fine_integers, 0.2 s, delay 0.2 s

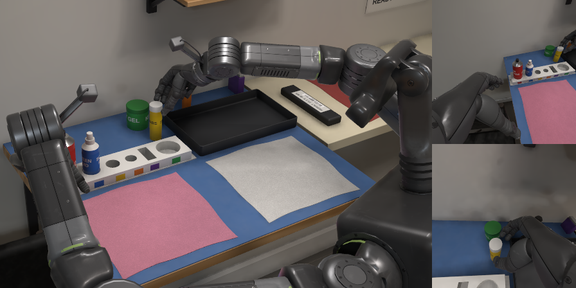R 765 -130 95, 30 40 -86, 80 -61 0, 43, tips 15 17 125, 24 76 126, 6 76 126, -10 40 66, -22 39 60. L 602 295 190, -6 -45 -89, -99 12 1, 96, tips 15 12 123, 21 -106 124, 4 -106 125, -13 -107 122, -28 -104 102. Base. Camera -199 911 880, 52 -67 -53, -77 -64 5
76545,-13029,9466,-25334,-12552,-6801,4348,1498,1737,12480,2386,7572,12557,606,7598,12569,-984,4008,6584,-2154,3886,5964,60213,29509,19040,18302,-20593,4311,9600,1509,1201,12308,2108,-10566,12424,400,-10619,12530,-1252,-10691,12154,-2812,-10437,10222,0,0,0

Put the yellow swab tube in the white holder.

77320,-11843,7172,-25324,-12564,-6842,4017,1525,1932,12443,2386,7472,12557,606,7398,12569,-984,4008,6684,-2054,3886,5964,60166,29487,19102,18305,-20605,4313,9600,1509,1201,12308,2108,-10565,12424,400,-10619,12530,-1252,-10690,12154,-2812,-10437,10222,11,-8,1
